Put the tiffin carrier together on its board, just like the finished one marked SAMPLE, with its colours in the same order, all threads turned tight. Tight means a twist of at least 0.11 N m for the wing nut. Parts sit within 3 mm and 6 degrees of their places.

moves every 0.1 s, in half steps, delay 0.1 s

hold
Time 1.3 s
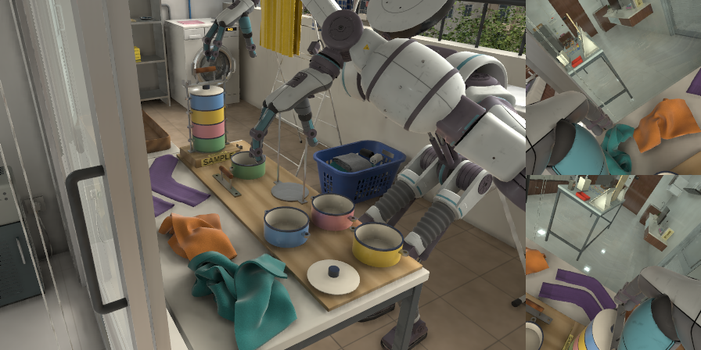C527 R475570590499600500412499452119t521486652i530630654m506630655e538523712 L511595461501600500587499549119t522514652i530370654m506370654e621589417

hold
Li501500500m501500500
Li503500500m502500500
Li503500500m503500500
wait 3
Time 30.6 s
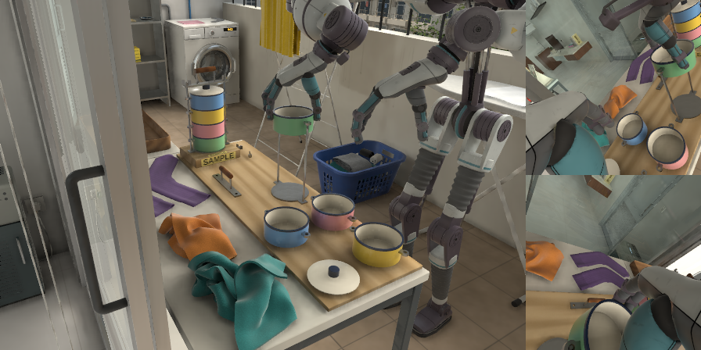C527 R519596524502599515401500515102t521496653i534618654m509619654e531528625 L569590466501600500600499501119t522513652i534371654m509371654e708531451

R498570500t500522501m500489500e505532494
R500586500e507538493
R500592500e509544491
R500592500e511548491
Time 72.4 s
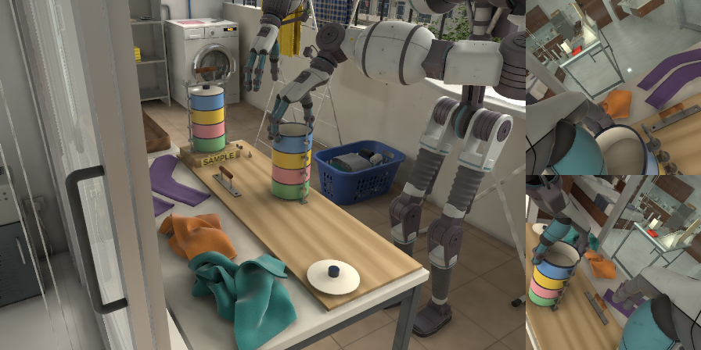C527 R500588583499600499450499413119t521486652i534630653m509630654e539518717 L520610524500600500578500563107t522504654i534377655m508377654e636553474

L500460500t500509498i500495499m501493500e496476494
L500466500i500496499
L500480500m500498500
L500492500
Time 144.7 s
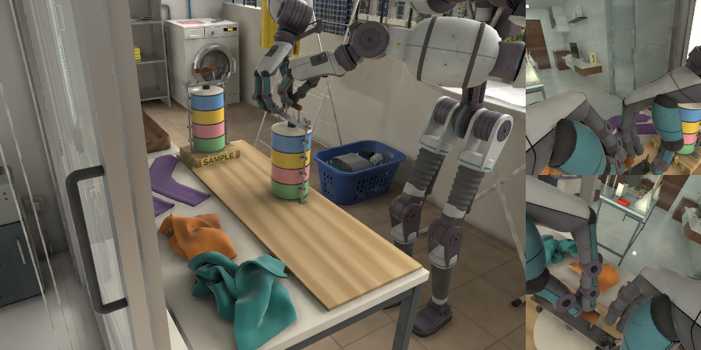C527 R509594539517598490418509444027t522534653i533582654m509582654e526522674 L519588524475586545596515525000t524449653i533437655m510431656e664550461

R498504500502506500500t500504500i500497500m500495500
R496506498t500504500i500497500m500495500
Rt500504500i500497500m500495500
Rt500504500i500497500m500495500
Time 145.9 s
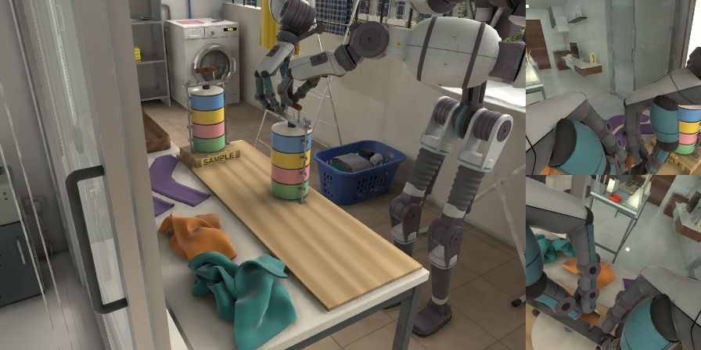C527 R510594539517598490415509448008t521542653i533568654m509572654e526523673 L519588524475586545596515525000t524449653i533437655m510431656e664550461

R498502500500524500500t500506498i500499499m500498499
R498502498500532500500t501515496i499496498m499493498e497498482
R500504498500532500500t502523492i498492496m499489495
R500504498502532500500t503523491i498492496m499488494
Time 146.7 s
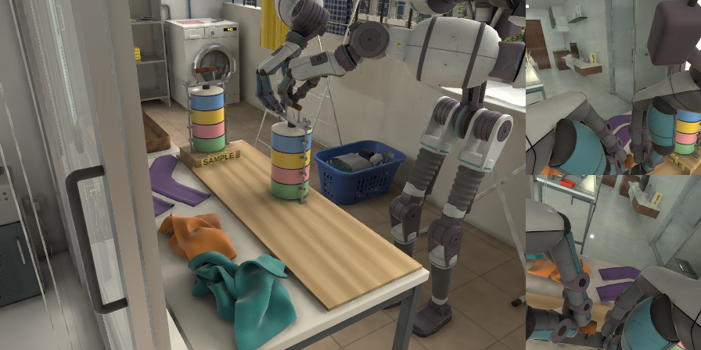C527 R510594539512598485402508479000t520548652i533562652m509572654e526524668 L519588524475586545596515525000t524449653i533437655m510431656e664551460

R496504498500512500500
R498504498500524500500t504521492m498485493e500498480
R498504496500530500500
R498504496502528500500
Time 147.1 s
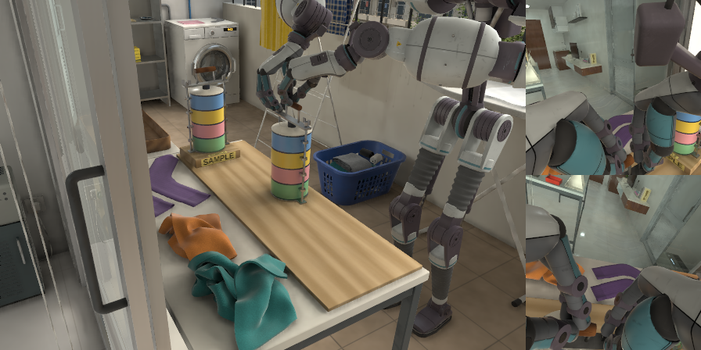C527 R510594539509598483401508492000t520548652i533562652m508572655e526523665 L519588524475586545596515525000t524449653i533437655m510431656e664550461

R498504498502518500500
hold
hold
Rt504516495i499495499m500488495
R496502498t501505498i499498499m500496498 L498522500
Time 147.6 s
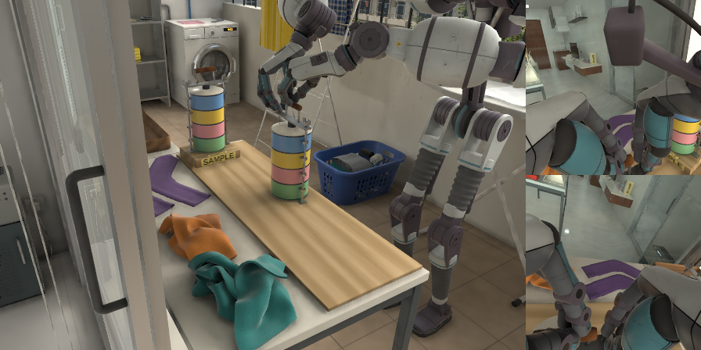C527 R510594539508598483400508500000t520548652i533562652m508572655e526524663 L519588524475586545596515525000t524449653i533437655m510431656e664550461

Rt500500499i500500499m499500500 L498520500
R498506496t500500499i500501500m499501500 L498514500
R498504498t500501500i500501500 L500508500
Rt501500500i500502500m500501500 L500500500
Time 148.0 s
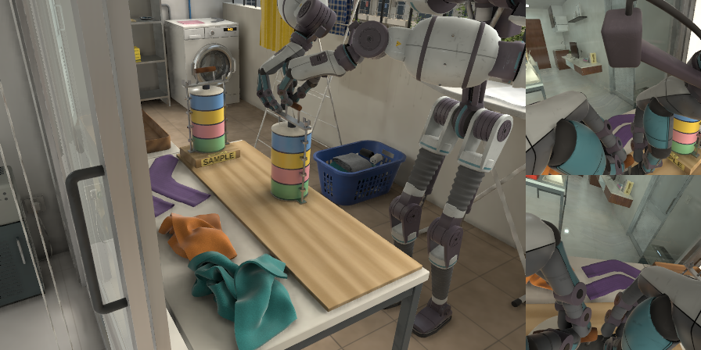C527 R510594539508598483400508500002t519545652i533563652m508574655e526524663 L519587524476586545596514525000t524449653i533437655m510431656e664550461

R498494498t500498500i500503500m500503500 L498492500
R498484498 L498484500
R500478498t501499500 L500480500t500491497i499504498m499507497
R500482500500500498500i501504500m500499499 L502484500t500495499i500502499m499501500
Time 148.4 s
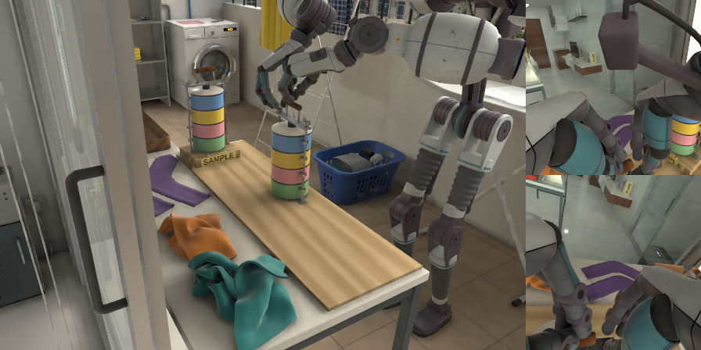C527 R509591539508598483400508500007t519543652i533566652m508576655e526523663 L519585524476586545596514525000t522448653i533437655m509436654e664549460

R502492502t501499501i501507502m501499500 L502492500t500494498i499503498m499502499
Rt501498501i500507502m501499500 L500498500t500493498
R500504500i500505502 Li499504498
Re500494496 L498504500t501490497i499506498m500504498
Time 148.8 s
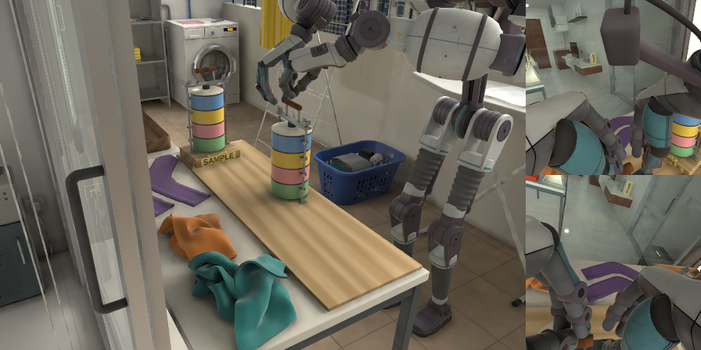C527 R510589539509598483400509500012t521542653i533573654m509575655e526522664 L519583524476586545596514525000t522447653i534436654m509436654e664548460

Rt501499500i500502500 Lt501489496
Lt500497499i499503499m500501499
Lt500499500i499501500m500501500
Lm500501500
R500504502 L500504500m500501500
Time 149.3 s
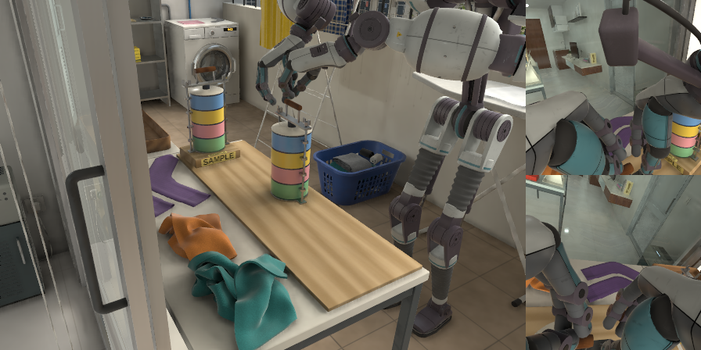C527 R510589539509598483400509500014t521541653i534575654m509575655e526521663 L519583524476586545596514525000t522448653i534435655m509435654e663548460

R502504502 L500506502t500499500
R502504502
hold
hold
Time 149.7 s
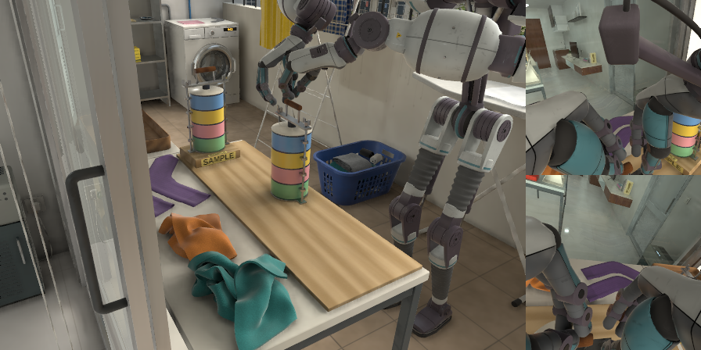C527 R510589539509598483400509500014t521541653i534575654m509575655e526521664 L519583524476586545596514525000t522449654i534435655m509436654e663549460

hold
R500484500t500502500i500498500m500497500 L505504488502494494500t500499499i500501499m500500499
R500466500t500504500i500496500m500495500 L510506475501488486500t500505500i501493501m500494500
R502448496498496500500t500504500i500496500m500494500 L515506463501482482500t500512500i502487500m500490500
R503450494496490500500t500504500i500495500m500494500e501476512 L519508458500480478500t500518500i500483501m500485501e501476492
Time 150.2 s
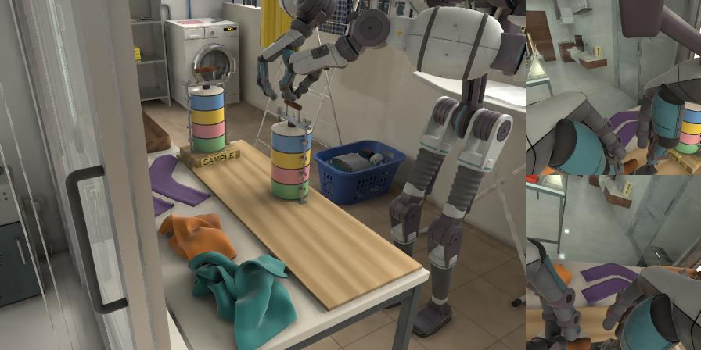C527 R510584539509598483400509500008t521543653i534572654m509572655e525520664 L521583521479587544595508530000t522451653i534431655m509432654e664548460

R507464489490480503500t500504500i500495500m500494499e500486522 L520510456500478476500i499487500m500487501
R509484485486474503500t500504500i500495500e501502532 L516508457498478476500i499494499
R509502483484470501500t500504500i500495500m500497500e503518536 L515518463498480478500m500496500
R508506481482468501500t500504500i500497500e503522536 L510526471499484482500
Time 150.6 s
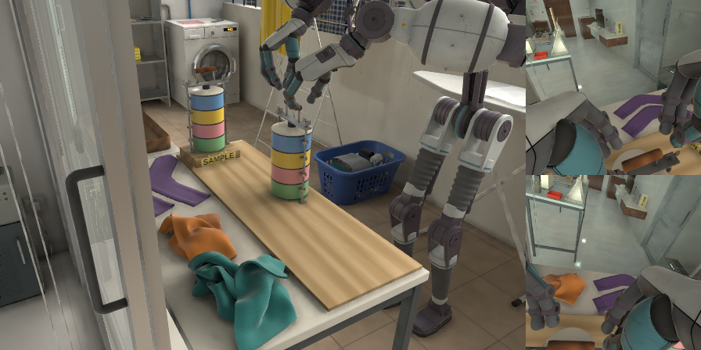C527 R512578536510597477401507485000t522548653i534567655m509565654e526517668 L525586511486590542589493545029t522467653i534417655m509417655e664543458

R508508481482468503500t500501500m500499500e505522538 L505530484499492488500
R510512481482468501500t500506498i499496499m500497498e505524534 L503534494
R508508481480468502500t501511496i498494498m499494497e505524534 L500518498
R508508481480468502500m499495498e504524530
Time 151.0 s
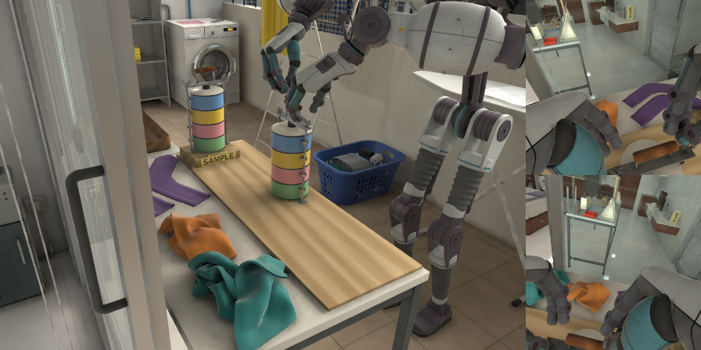C527 R514579531515593468409501459000t522551653i533563655m509563654e526522676 L527592508490591541586487550030t522467653i534417654m509416655e664544459

R510510481482468503500t500502499i500499499m500499499e504524526 L500502502
R508508481482468501500t500501500m501500500e506520522
R508510481482468501500m500499500e505520518 L500502500
R508510479480470502500m500499500e503518514
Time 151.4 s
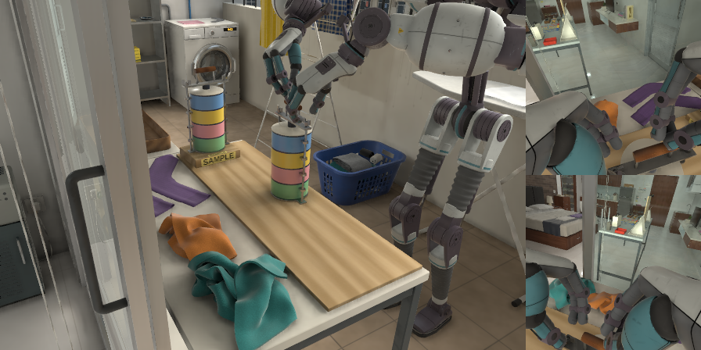C527 R516580528521590462419494442000t521550653i534564654m509564654e527525679 L527592508490591541586487549030t522467653i534417654m509416655e664544459

R508510481482472501500
R505508486486476501500
R501502492490486501500
hold
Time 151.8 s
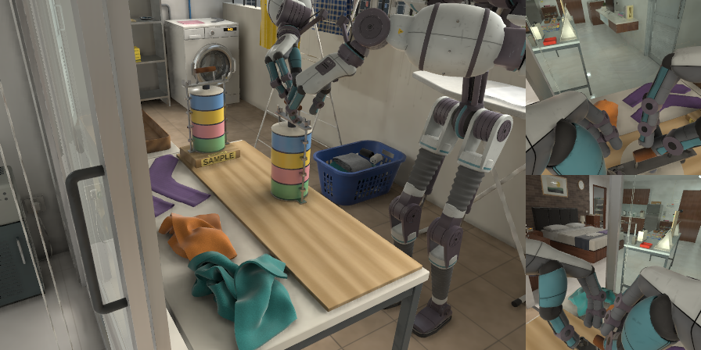C527 R518581524527586458432486428000t521550653i534564654m509564654e527527681 L526592508490591541586487549030t522467653i534417654m509416655e664544459

hold
hold
hold
hold
L500500500
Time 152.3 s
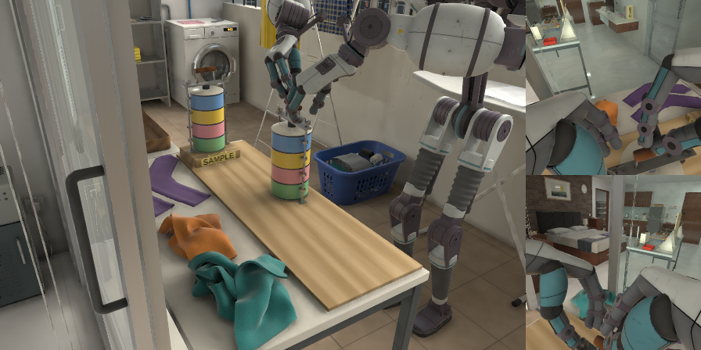C527 R518582524527586457432485428000t521550653i534564654m509564654e527528681 L527592508490591541586487549030t522467653i534417654m509416655e664544459

R500500500 L500498500
hold
hold
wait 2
R500506500
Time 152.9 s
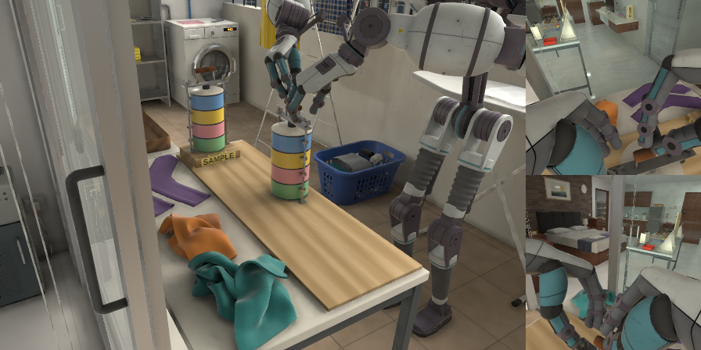C527 R518582524527586457432485428000t521550653i534564654m509564654e527528681 L527592508490591541586487549030t522467653i534417654m509416655e664544459

R502514500500498500500
R502520500
R500522500m500498499
R500524500t500505498i499497499
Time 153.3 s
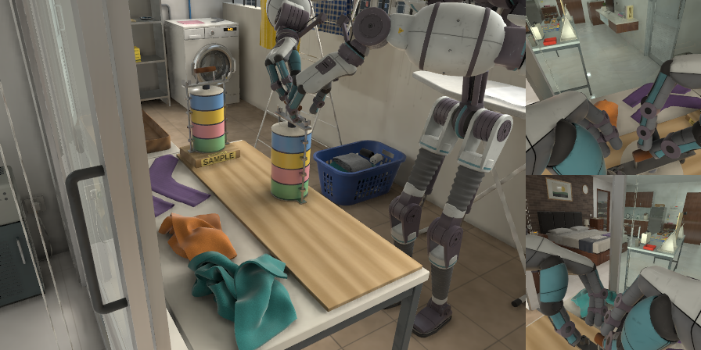C527 R518583524528586456433485428000t523550653i534564654m509564654e528529681 L527591508490591541586487549030t522467653i534417654m509416655e664544459

R500524500m499496499
hold
Rt498507498m499493497
hold
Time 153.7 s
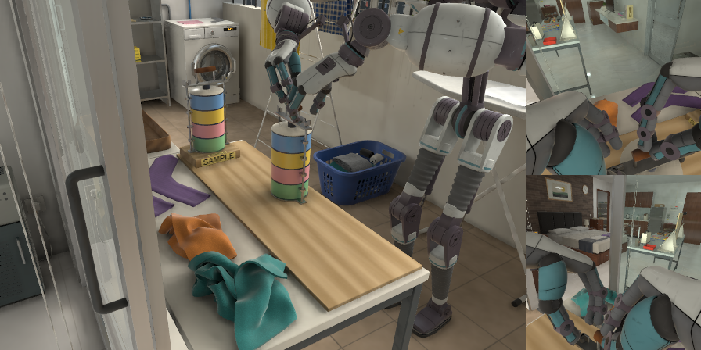C527 R518584524528585456432485428000t524549653i533563654m510567656e528530681 L527592509490591541586487549030t522467653i534417654m509416655e664544459

Rt498509497i499497499m499492496
L498500496
R500518498t498511497i499495499m499491496 L496508494
L496516494502498502500
R500520498t498512496i499495498m498490496 L496522496
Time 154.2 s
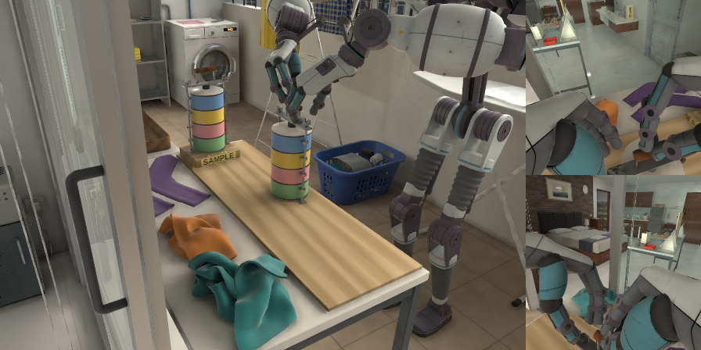C527 R518584524528586456433485428000t524550653i533563655m510568656e528530681 L527593508490591541586487549030t522467653i534417654m509416655e664544459

Rt498513495i498494497 L497522492
L499512482
L499504468
L487500463
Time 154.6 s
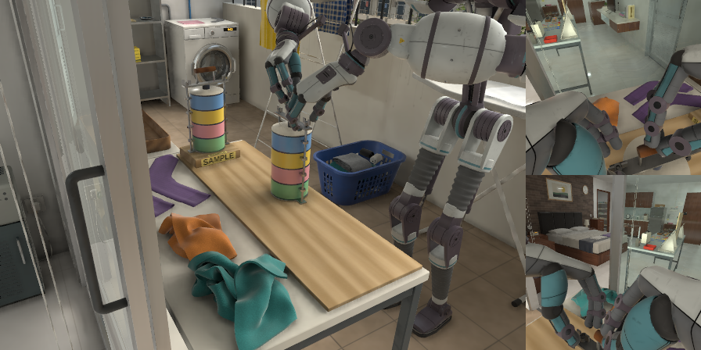C527 R518584524528585456433485428000t524550653i533563654m509568656e528530681 L527596506489590541586487550030t522467653i534417654m509416655e665546459

L475502468
L462500483
L457500493t499498500
L463500509t500497500e467494511
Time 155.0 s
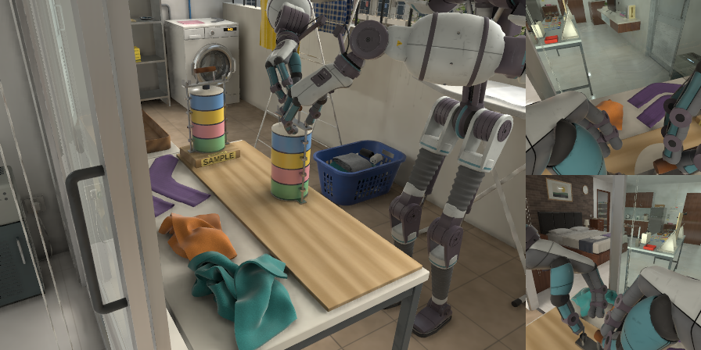C527 R518584524528586456433485428000t524550653i533563654m509567656e528530681 L522596501489590542586487550033t520470653i534417654m509416655e663546460

L472500524t502496500
L489500533t503496499
L505504538
L523504532t503500500
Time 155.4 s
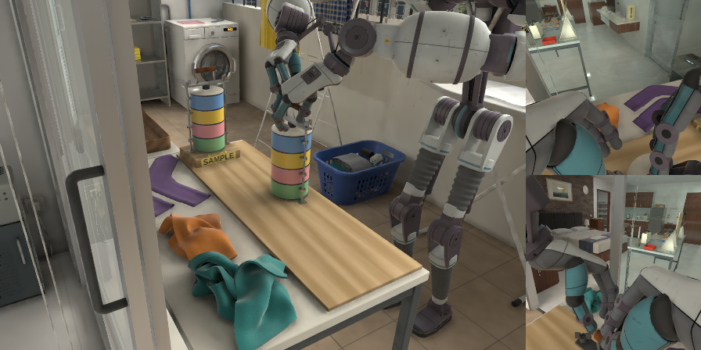C527 R518584524528585456433485428000t524550653i533563654m509567656e528530681 L519596507489590541586487550027t521464652i534417654m509416655e657546462

L532504519
L536502501t501504501
L533502485t499506501
L522502470t498506501
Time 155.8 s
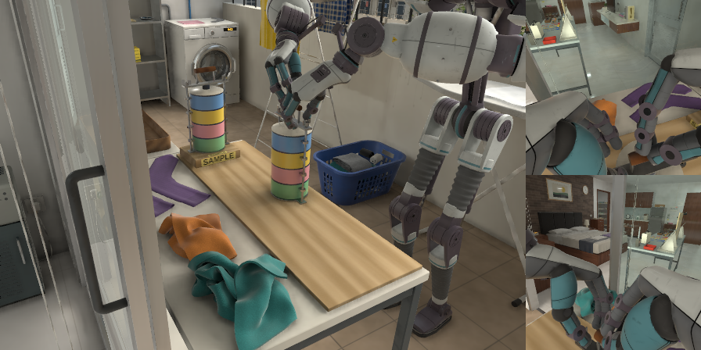C527 R518584524528585456433485428000t524550653i533563654m509567656e528530681 L525596509489590541586488550027t524464653i534417654m509416655e661547460

L507504463t497505501
R498522500 L489502461t497503501e502490498
L473502466t497501500e486490501
L462500479t497498499
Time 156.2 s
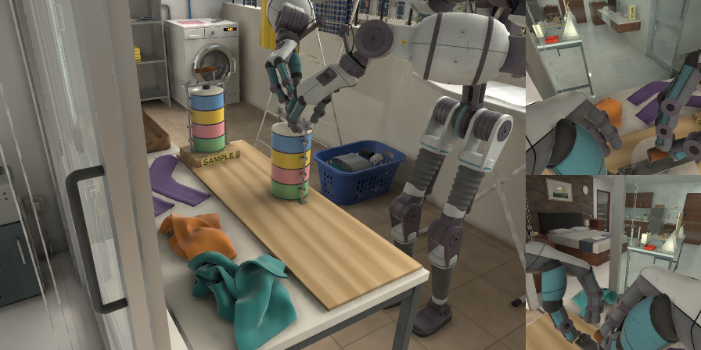C527 R518584524528585456433485428000t524550653i533563654m509567656e528530681 L525596502489590541586488550035t522472654i534417654m509416655e664545459

L459504495t498496499
L463502511t499495499
R500524498 L472502524t501494499
L489504533
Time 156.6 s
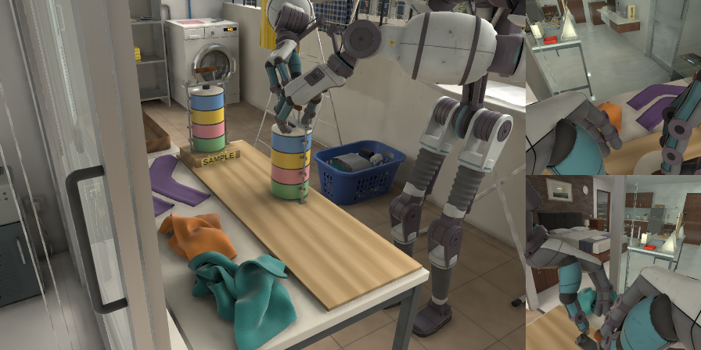C527 R518584524528585456433485428000t524550653i533563654m509567656e528530681 L519596502489590542586487550033t517470653i534417654m509416655e659546461

L503504538t504496500
L521504532t504499501
L532504519t503501501
R500522498 L534504499t502504501
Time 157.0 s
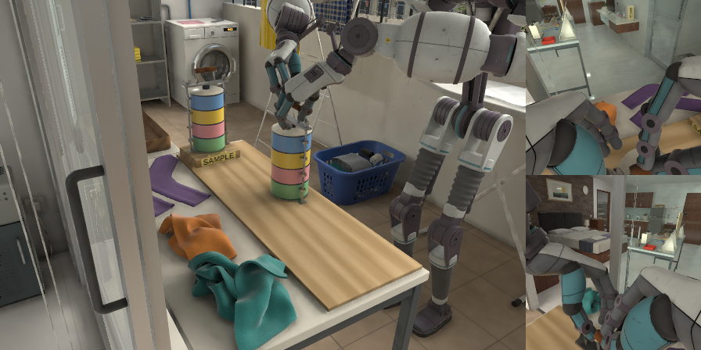C527 R518585524528585456433485428000t524550653i533563654m509567656e528530681 L521596509489590541586488550024t522461652i534417654m509416655e658547461

Rt499514495m499489495 L531504487t500506501
L517502485t498507501e521490490
L505502492t497506501
R498522500 L498502496t497505500
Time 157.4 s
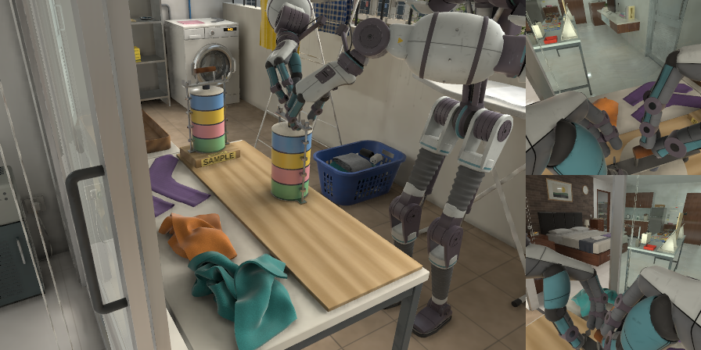C527 R518585524528585456433485428000t524550653i533563654m509567656e528530681 L526596508489590541586488550030t524468654i534417654m509416655e664546459

Lt497503500
Lt497501500
hold
L496502496t498499500
L494502495t499498499
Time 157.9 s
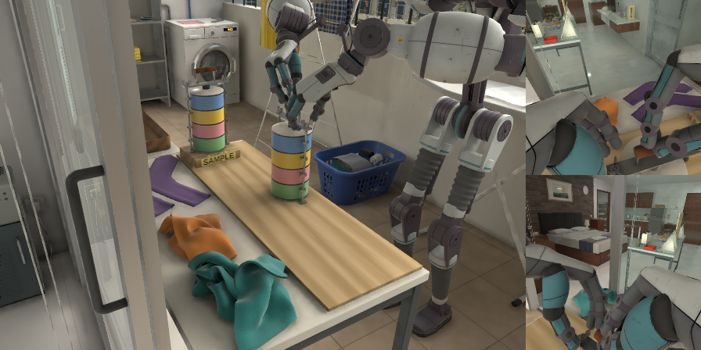C527 R518585524528585456433485428000t524550653i533563654m509567656e528530681 L526596508489590541586488550034t521471654i534417654m509416655e664546459

Lt499497499
R498524500 Lt499496499
Lt499495499
Lt499494499
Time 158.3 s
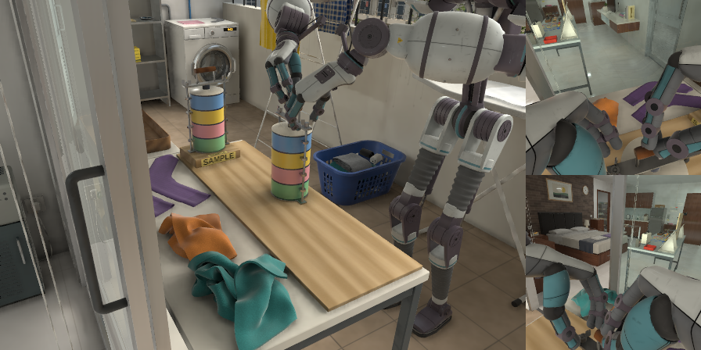C527 R518585524528585456433485428000t524550653i533563654m509568656e528530681 L526596508489590541586488550034t521471653i534417654m509416655e664546459

L498504496t500494499
L499506486t500494499
L504508472
L493508462t500495499
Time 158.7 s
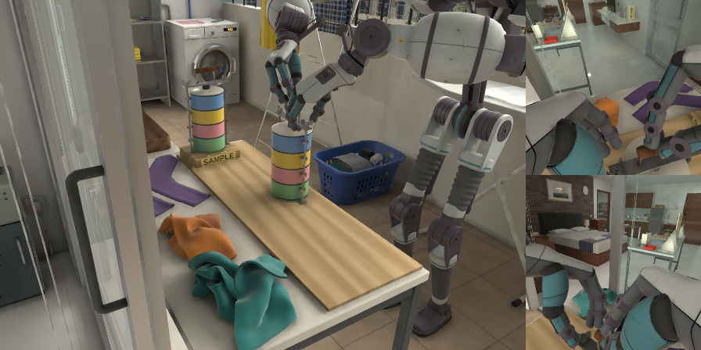C527 R518585524528585456433485428000t524550653i533563654m509568656e528530681 L527597505489590541586488550030t521467653i534417654m509416655e665546459

L479506464t500496500
L464504479
L455502494
L461504511
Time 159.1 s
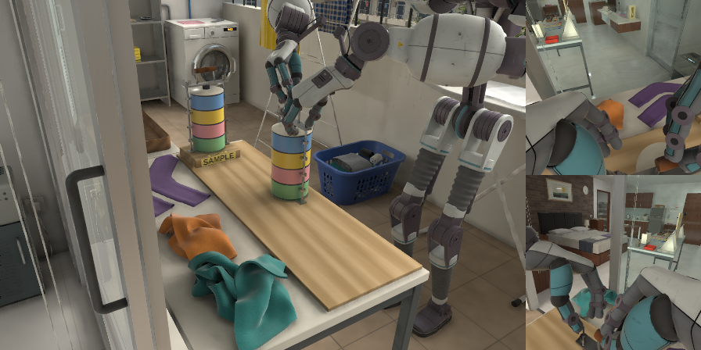C527 R518585524528585456433485428000t524550653i533563654m508567656e528530681 L521597500489590542586487550029t520466653i534417654m509416655e661546460

L470502527t501498500
L491504535t502499500
L507504538t502501500e498498500
L525504530t503503500
